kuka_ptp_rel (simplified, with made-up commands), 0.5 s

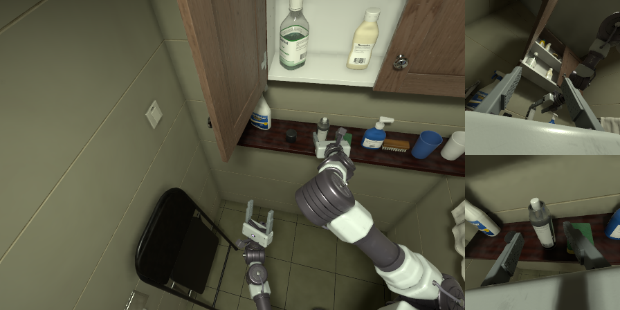R joints 128 -10 131 120 0 -35 46, 539 -561 1204, 57 -73 -38, -78 -62 0, 76. L joints 32 -10 -38 60 -8 62 -135, 557 -166 1171, 20 -47 86, -98 -9 18, 76. Torso joints 780. Camera 292 116 2020, 47 -37 -80, -74 -66 -13

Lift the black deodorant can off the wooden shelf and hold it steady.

R: PTP_REL {A1 -8.11, A2 4.82, A3 -4.79, A4 -11.64, A5 3.85, A6 2.11, A7 2.06}
L: PTP_REL {A1 -0.19, A2 0.16, A3 0.06, A4 0.53, A5 -0.04, A6 -0.22, A7 0.04}
